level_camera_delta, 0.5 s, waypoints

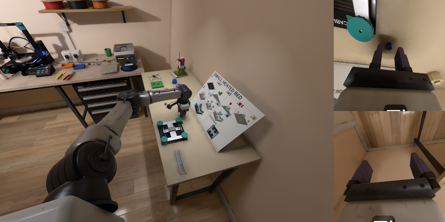R 218 524 -141, 0 100 0, -30 0 95, 94. L 103 623 615, 0 100 0, -26 0 97, 32. Base. Head 73 45. Camera 1462, 0 70 71, 100 0 0

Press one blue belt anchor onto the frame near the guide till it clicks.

R500500500500501500500 L499511499 B500500500
